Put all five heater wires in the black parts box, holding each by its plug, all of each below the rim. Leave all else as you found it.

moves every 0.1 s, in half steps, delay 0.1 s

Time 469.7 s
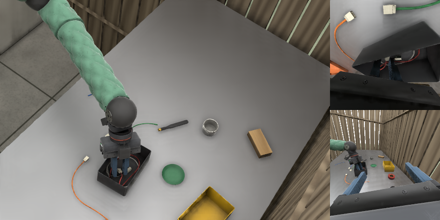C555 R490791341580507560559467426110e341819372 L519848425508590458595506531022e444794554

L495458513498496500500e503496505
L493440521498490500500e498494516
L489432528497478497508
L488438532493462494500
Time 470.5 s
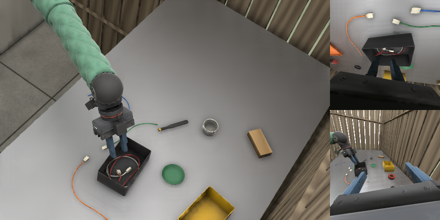C555 R490791341580507560559467426110e341819372 L516831435528587459577506564030e435795565

L485488538493424486500
L485496538495424485500
L486504536498424483500
L484514535502424484500
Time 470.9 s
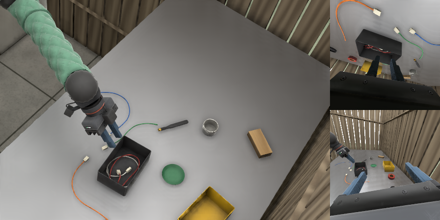C555 R490791341580507560559467426110e341819372 L514829443553581476534505594030e417808561

L484522533504422484500
L484524533506424485500e448554404
L482528533508424485500e457546400
L482526533509424486500e471538397
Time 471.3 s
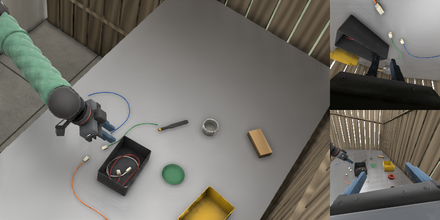C555 R490791341580507560559467426110e342819372 L511833450565575509482503598030e403821545

L481526528511428488500
L482520523512440491500
L486516517510452494500
L489508512507468496500
